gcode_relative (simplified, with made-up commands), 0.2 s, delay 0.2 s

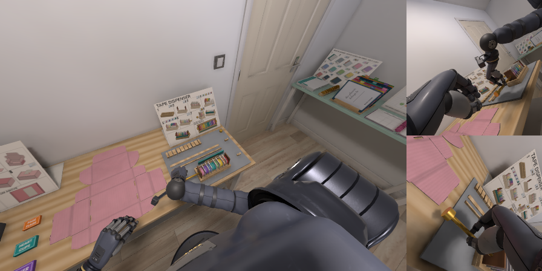R 418 -122 69, -3 -31 -95, 99 -11 0, 0, tips 16 37 124, 16 57 126, 6 45 63, -10 43 56, -22 42 51. L 340 130 132, 38 -69 -62, -30 54 -79, 5, tips 15 -37 125, 21 -57 125, 4 -57 126, -13 -58 122, -28 -59 109. Base. Head -34 49. Camera 115 -45 759, 55 -37 -75, -57 -83 0

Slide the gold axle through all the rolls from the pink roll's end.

T1 G91 G1 X-1.5 Y-15.2 Z-0.5 A0.1 B0.0 C0.6 S0.0
T2 G91 G1 X0.0 Y0.0 Z0.0 A0.0 B0.0 C0.0 S5.0
